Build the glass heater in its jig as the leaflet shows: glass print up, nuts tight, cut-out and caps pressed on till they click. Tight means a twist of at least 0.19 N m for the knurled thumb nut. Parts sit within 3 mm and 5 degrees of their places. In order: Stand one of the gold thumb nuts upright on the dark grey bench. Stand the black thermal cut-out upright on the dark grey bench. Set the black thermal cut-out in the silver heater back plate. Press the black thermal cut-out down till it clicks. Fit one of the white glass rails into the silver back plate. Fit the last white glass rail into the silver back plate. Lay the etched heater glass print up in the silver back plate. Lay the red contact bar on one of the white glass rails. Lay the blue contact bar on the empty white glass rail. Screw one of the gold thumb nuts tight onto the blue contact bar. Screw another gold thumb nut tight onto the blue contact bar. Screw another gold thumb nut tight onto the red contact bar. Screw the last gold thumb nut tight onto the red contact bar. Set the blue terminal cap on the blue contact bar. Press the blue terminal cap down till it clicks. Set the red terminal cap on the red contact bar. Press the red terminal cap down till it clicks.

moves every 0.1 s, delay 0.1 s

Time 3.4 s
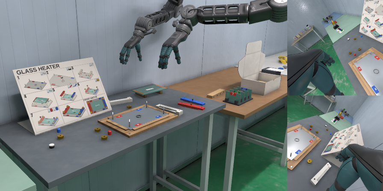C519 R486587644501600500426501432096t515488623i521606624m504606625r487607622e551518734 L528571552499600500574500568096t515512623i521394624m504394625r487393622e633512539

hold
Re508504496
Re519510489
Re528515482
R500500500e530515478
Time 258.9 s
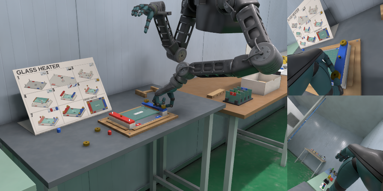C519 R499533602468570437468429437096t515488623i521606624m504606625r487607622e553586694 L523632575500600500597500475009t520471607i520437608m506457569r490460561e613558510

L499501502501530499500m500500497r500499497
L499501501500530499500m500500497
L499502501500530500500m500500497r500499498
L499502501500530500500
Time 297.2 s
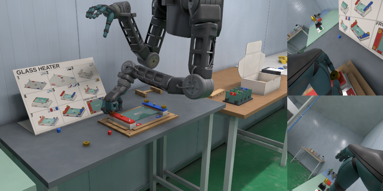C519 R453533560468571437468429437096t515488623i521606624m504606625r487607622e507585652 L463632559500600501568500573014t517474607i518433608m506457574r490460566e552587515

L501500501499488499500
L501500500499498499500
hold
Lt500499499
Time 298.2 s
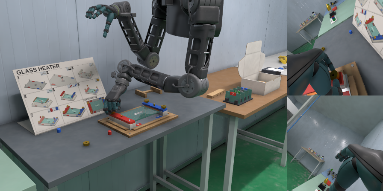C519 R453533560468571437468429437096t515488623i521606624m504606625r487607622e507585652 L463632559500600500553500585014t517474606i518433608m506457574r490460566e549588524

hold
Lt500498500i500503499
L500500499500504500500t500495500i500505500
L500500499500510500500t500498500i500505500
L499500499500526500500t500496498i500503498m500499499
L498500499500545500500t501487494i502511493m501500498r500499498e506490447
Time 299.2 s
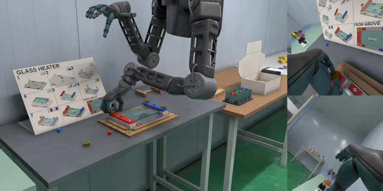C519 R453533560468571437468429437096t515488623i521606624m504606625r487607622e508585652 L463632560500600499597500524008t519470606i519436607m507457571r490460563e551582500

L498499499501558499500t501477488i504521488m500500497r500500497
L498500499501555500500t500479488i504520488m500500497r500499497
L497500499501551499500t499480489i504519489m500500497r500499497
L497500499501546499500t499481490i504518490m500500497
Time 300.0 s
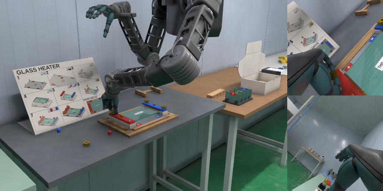C519 R453533560468571437468429437096t515488623i521606624m504606625r487607622e508585652 L463632560499600500535500406008t520470606i518436608m506456564r490458557e526555473

L497500500500548499500t498484492m500499499
L497500501500555499500
L498499501500559500500
L498499502500560500500e457494540
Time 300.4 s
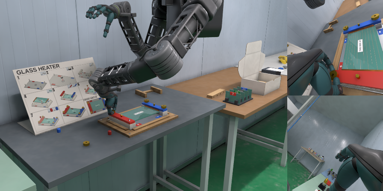C519 R453533560468571437468429437096t515488623i521606624m504606625r487607622e507586652 L463632560500600500469500405009t519470606i518436608m506455563r490457556e513554480

L499499502499561500500
L499499502499561500500
L500499502499561500500e467487542
L500499501499561500500
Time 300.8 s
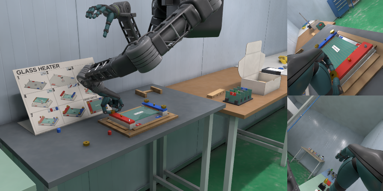C519 R453533560468571437468429437096t515488623i521606624m504606625r487607622e507586652 L463632560500600501405500470009t519470607i518436608m506455563r490457556e495550500

L501499501499561500500e476484534
L501499501499559500500
L501499501499541500500
L501499501499519500500t499485492i503515491
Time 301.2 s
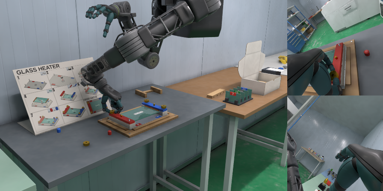C519 R453533560468570437468429437096t515488623i521606624m504606625r487607622e508585652 L463632560500600501409500541009t518470607i518436608m506455563r490457556e488546509

hold
L501499501500501500500
hold
Lt499487494i502513493
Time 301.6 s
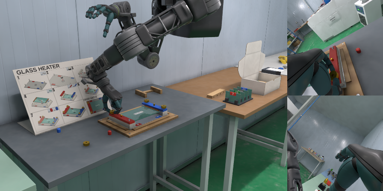C519 R453533560468571437468429437096t515488623i521606624m504606625r487607622e508585652 L463632560501600501417500556009t518470606i518436608m506455563r490457556e487545511

L501499501500495500500t500494498i501506498
L501499501500488500500t500501500i500499500
L501499501500472501500t500503501i500497500
L501500502500454501500t500503500e510507481
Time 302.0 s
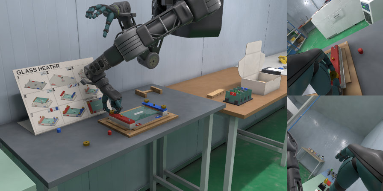C519 R453533560468570437468429437096t515488623i521606624m504606625r487607622e508585652 L463632560501600501411500546011t518471607i518435608m506455563r490457556e488545511

L499500500499443500500
L498500499500440500500
L499500500500440500500t500500499m500500501r500500501
L499500500500440500500m500501503r500501503e530507459
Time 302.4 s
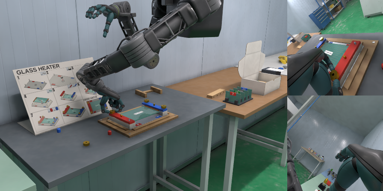C519 R453533560468570437468429437096t515488623i521606624m504606625r487607622e508585652 L463632561499600500405499470015t518474607i518433608m506455563r490457556e494549501

L498500500500440500500m500501506r500501505
L498500499500440500500m500500506r500501505
L500500498501442500500m500500506r500501505e538501462
L500500498501444501500m500501505r500502504
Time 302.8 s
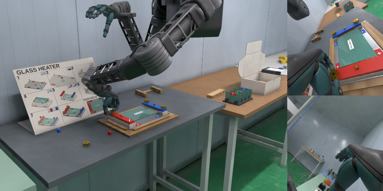C519 R453533560468570437468429437096t515488623i521606624m504606625r487607622e508585652 L462632560500600499459499409014t518474606i518433608m506456569r490458561e507552484

L500500499500449501500m500501503r500501503
L500500500500454501500e536512484
L500500500500458501500
L501501499500458500500e536520497
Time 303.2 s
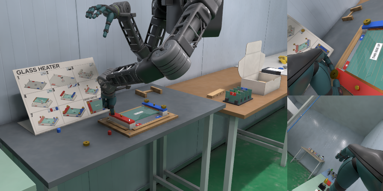C519 R453533560468571437468429437096t515488623i521606624m504606625r487607622e508585652 L462632560500600499527499404014t518474606i518433608m506457573r490459565e521552474

L500500499500459501500m500500501
L501501500500458501500
L501501500500454501500r500500501
L501500500500448500500
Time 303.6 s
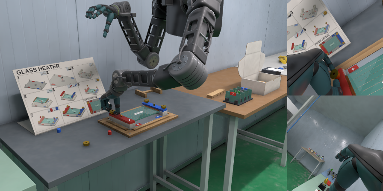C519 R453533560468570437468429437096t515488623i521606624m504606625r487607622e507585652 L462632559500600500576500435014t518474606i518433608m506457573r490459565e535561474

L501500500499443500500m500500501
L501500500499441501500
L501500501499440501500e517536561
L502501501499439500500
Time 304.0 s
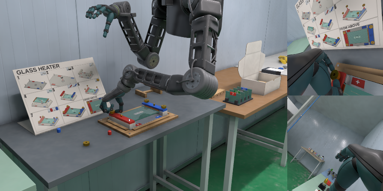C519 R453533560468571437468429437096t515488623i521606624m504606625r487607622e507585652 L463632559500600501598500519014t518474606i518433608m506457574r490459566e550580496

L501500501499439500500e499524570
L502500502499440500500
L501499502498457500500
L500500503498479499500t500499500
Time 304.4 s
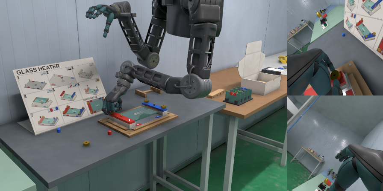C519 R453533560468571437468429437096t515488623i521606624m504606625r487607622e507585652 L463632559500600501561500579014t517474606i518433608m506457574r490459566e550587516

L500500500t500499500
hold
Li500503500
L500500500500505500500i501505500
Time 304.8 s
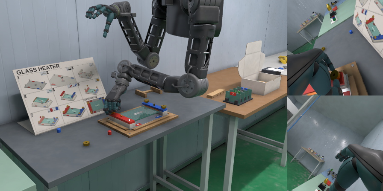C519 R453533560468571437468429437096t515488623i521606624m504606625r487607622e507585652 L463632559500600499553500585014t517474606i518433608m506457574r490459566e549588524

L500500500500511500500i500501499
L499501499500526500500t501492497i501506496m500500498r500500499e503496467
L498500500501544499500t501485494i502512493m500500497r500500497
L498500498501556499500t501486494m500500497
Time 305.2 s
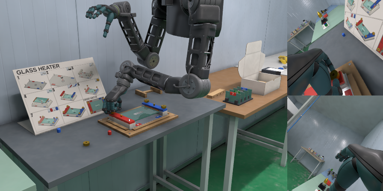C519 R453533560468571437468429437096t515488623i521606624m504606625r487607622e507586652 L463632559500600499573501569010t518472606i518437606m506457573r490459565e550587518

L498500499501560500500t501484493i503513493m500500497r500500497e498474432
L498500500501560500500t501482492i503515492m500500497r500500497
L498500500501560499500t501480490i503518490m500500497
L499500501501558499500t502478489i503519489m500500497r500500497e473461449
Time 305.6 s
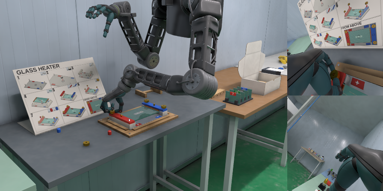C519 R453533560468570437468429437096t515488623i521606624m504606625r487607622e508585652 L462632559500600499598500482009t518470606i519437607m506457569r490459561e547574486

L499500501501555499500t501479489m500500497
L499500501501551499500t501480489i503518489m500500497r500499497
L499499501501546499500t501481490i504518490m500500497
L500499500501543499500t500482490i503517490r500499498
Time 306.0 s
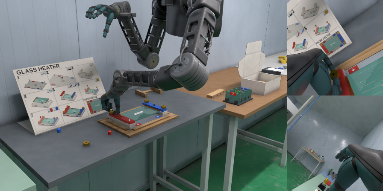C519 R453533560468570437468429437096t515488623i521606624m504606625r487607622e507586652 L462632560499600499567500426008t519470606i518436607m506457565r490459558e536563475

L500499501501542499500m500499498r500499499
L500500501500542499500t500483491i501517491r500499499e465482505
L502500502500543499500t503484491i493514492m500499499
L502500501500548499500t505485492
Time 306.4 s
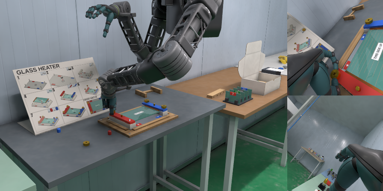C519 R453533560468570437468429437096t515488623i521606624m504606625r487607622e507586652 L462633560499600500515500401006t514468606i527438607m506456563r490457556e522553473

L500499502500554500500t506487493i496513493
L499499502500559500500t505488494i500513494
L501499502500560500500i501512494e459496540
L501499501500560499500t500489494
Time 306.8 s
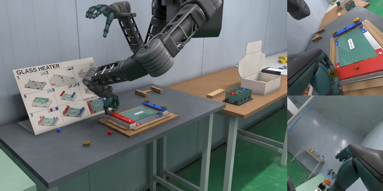C519 R453533560468571437468429437096t515488623i521606624m504606625r487607622e507586652 L462633561499600500442500418008t520469606i518436607m506455563r490457556e508553484

L502499500500560500500i502511494
L502499500500560500500e469489540
L502499499500560500500e471484537
L501499499499560500500
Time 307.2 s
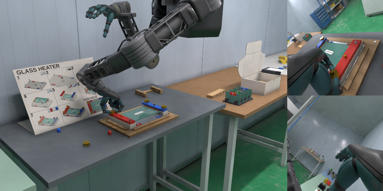C519 R453533560468571437468429437096t515488623i521606624m504606625r487607622e508585652 L463633561500600501401500489008t519469606i518436607m506455563r490457556e495550500

L501499498500559500500
L500499498500543500500i502512493
L500499498500520500500e494493506
hold
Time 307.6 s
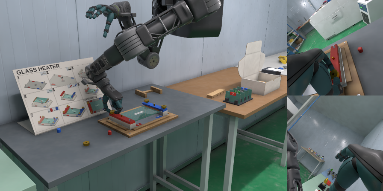C519 R453533560468571437468429437096t515488623i521606624m504606625r487607622e507586652 L464633561501600501417500556008t520469606i518436607m506455563r490457556e487544511

hold
L499498498500494500500t498489495i502512494
L499498499500485500500t499495498i501506498
L499498499500467500500t500501500i500499500
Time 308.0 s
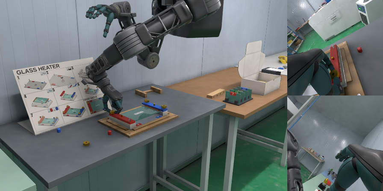C519 R453533560468571437468429437096t515488623i521606624m504606625r487607622e507586652 L464633561501600500415500552009t520470606i518436608m506455563r490457556e487544511

L498499500500450501500t501503500i500498499
L498499500500440501500t501504500i499497499e518510468
L499500500500437500500i500498500
L498500500501438500500t500501500i500499500e527507459
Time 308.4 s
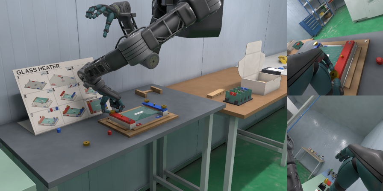C519 R453533560468570437468429437096t515488623i521606624m504606625r487607622e507586652 L463632561499600500401499487014t520473606i517433607m506455563r490457556e492548504

L499500500501438500500
L499499499500439500500m500501502r500501502
L499500499500439500500t499500500m500501505r500502505e538503458
L499500499501442500500t498501500m500500506r500502506
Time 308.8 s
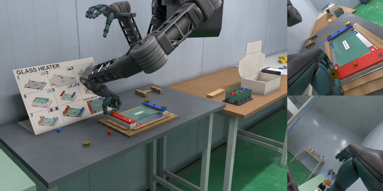C519 R453533560468570437468429437096t515488623i521606624m504606625r487607622e508585652 L462632560500600499445499416014t520474606i517432607m506456564r490458557e504551487

L499499499501446501500m500500506r500501506
L500499500501450501500t498500500m500500506r500500505
L500499501501453501500t499500500r500500503e539513485
L501500500501454500500m500500503r500500502e549530497
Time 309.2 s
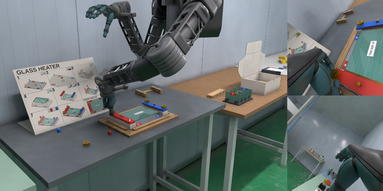C519 R453533560468570437468429437096t515488623i521606624m504606625r487607622e507586652 L462632560500600499516499401015t518474606i517432607m506456572r490460565e517550474

L502501499500455500500e549534504
L501501498500456501500
L499500499500455501500
L500500500499450500500
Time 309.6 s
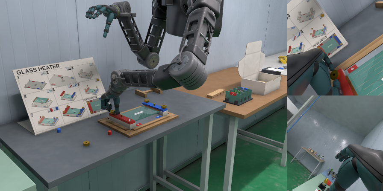C519 R453533560468571437468429437096t515488623i521606624m504606625r487607622e507586652 L462632559500600500571500430015t517474606i517432607m506456574r490460566e535562475

L501500500499445500500
L501500500499441501500
L501500499499443501500
L502499500499462501500
